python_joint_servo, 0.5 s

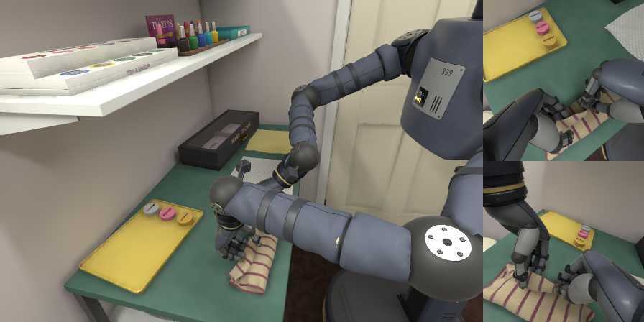R joints 66 6 -95 88 23 -74 115, 545 112 530, 12 33 -94, 97 -25 3, 0, tips 15 42 125, 23 50 126, 4 47 126, -13 47 121, -27 49 110. L joints 60 35 -66 73 80 -77 18, 554 176 527, -57 -12 -82, -79 35 50, 24, tips 15 -28 124, 21 -67 125, 4 -67 125, -13 -65 121, -27 -67 109. Torso joints 730. Base. Camera 524 623 1021, 8 -86 -50, -100 -6 -6
right.servo_j([1.158, 0.111, -1.662, 1.542, 0.400, -1.296, 2.010])
right.gripper.move(0.000)
right.move_thumb(0.015, 0.042, 0.125)
right.move_index(0.023, 0.050, 0.126)
right.move_middle(0.004, 0.047, 0.126)
right.move_ring(-0.013, 0.047, 0.121)
right.move_little(-0.027, 0.049, 0.110)
left.servo_j([1.040, 0.618, -1.153, 1.271, 1.392, -1.343, 0.310])
left.gripper.move(0.024)
left.move_thumb(0.015, -0.028, 0.124)
left.move_index(0.021, -0.067, 0.125)
left.move_middle(0.004, -0.067, 0.125)
left.move_ring(-0.013, -0.065, 0.121)
left.move_little(-0.027, -0.067, 0.109)
torso.move(0.730)
base.move(0.000, 0.000, 0.000)

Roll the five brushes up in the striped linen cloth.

right.servo_j([1.158, 0.111, -1.663, 1.543, 0.399, -1.297, 2.011])
right.move_thumb(0.017, 0.062, 0.115)
right.move_index(0.020, 0.037, 0.120)
right.move_middle(0.005, 0.041, 0.122)
left.servo_j([1.023, 0.661, -1.134, 1.322, 1.382, -1.300, 0.317])
left.gripper.move(0.026)
left.move_thumb(0.015, -0.026, 0.124)
left.move_index(0.022, -0.067, 0.125)
left.move_middle(0.004, -0.066, 0.125)
left.move_ring(-0.013, -0.068, 0.121)
left.move_little(-0.027, -0.070, 0.109)
